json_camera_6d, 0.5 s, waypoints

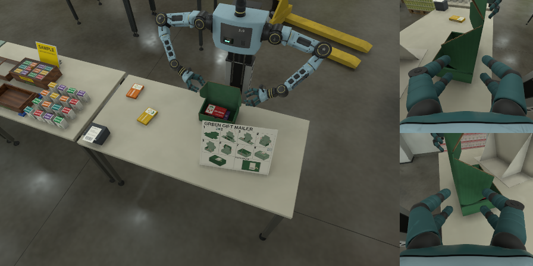R -3 -318 1677, 76 65 2, -58 70 -42, 54, tips 19 -35 131, 19 35 131, -19 35 131, -19 -35 131. L 306 -224 1598, -88 14 45, 14 -83 54, 54, tips 19 35 131, 19 -35 131, -19 -35 131, -19 35 131. Base. Camera 2190, -4 -56 -83
{"right": {"position": [-0.003, -0.318, 1.677], "rotation": [0.285, -0.311, -0.907, -0.579, 0.698, -0.422], "gripper": 0.054, "thumb": [0.019, -0.035, 0.131], "index": [0.019, 0.035, 0.131], "middle": [-0.019, 0.035, 0.131], "ring": [-0.019, -0.035, 0.131]}, "left": {"position": [0.306, -0.224, 1.598], "rotation": [-0.449, -0.534, -0.716, 0.138, -0.833, 0.535], "gripper": 0.054, "thumb": [0.019, 0.035, 0.131], "index": [0.019, -0.035, 0.131], "middle": [-0.019, -0.035, 0.131], "ring": [-0.019, 0.035, 0.131]}, "base": [0.000, 0.000, 0.000]}

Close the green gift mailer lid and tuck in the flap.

{"right": {"position": [0.011, -0.303, 1.669], "rotation": [0.282, -0.307, -0.909, -0.588, 0.694, -0.416], "gripper": 0.054, "thumb": [0.019, -0.035, 0.131], "index": [0.019, 0.036, 0.131], "middle": [-0.019, 0.036, 0.131], "ring": [-0.019, -0.035, 0.131]}, "left": {"position": [0.285, -0.223, 1.600], "rotation": [-0.451, -0.516, -0.728, 0.081, -0.836, 0.542], "gripper": 0.055, "thumb": [0.019, 0.035, 0.131], "index": [0.019, -0.036, 0.131], "middle": [-0.019, -0.036, 0.131], "ring": [-0.019, 0.036, 0.131]}, "base": [0.000, 0.000, 0.000]}
